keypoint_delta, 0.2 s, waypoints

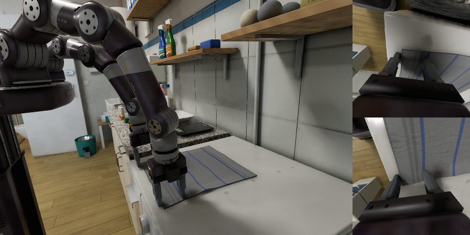R -39 340 462, 1 100 8, 91 -4 41, 60. L -138 339 684, 12 98 -13, 91 -5 41, 60. Camera 357, -2 24 97, 100 6 0

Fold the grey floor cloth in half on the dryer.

R499502500498501498506500502 L500502500500500500500500500
